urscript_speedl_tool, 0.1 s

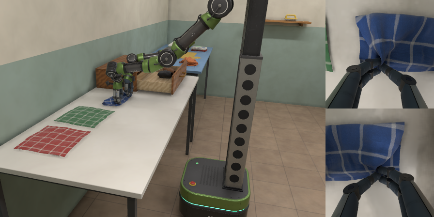R -218 618 1801, 0 100 0, 31 0 95, 0, tips 0 -7 145, 12 6 146, -12 4 146. L -264 618 1661, -1 100 0, 31 0 95, 0, tips 0 7 145, 12 -5 147, -12 -4 147. Base. Camera 642, 1 37 93, 100 -3 0

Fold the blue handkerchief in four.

speedl(in_tool([0.000, 0.000, 0.000, 0.00, 0.00, 0.00]), a=5) # right
rq_move(255) # right
set_thumb([0.000, 0.000, 0.000]) # right
set_index([0.000, 0.000, 0.000]) # right
set_middle([0.000, 0.000, 0.000]) # right
speedl(in_tool([0.000, 0.000, 0.000, 0.00, 0.00, 0.00]), a=5) # left
rq_move(255) # left
set_thumb([0.000, 0.000, 0.000]) # left
set_index([0.000, 0.000, 0.000]) # left
set_middle([0.000, 0.000, 0.000]) # left
set_base([0.000, 0.000, 0.00])
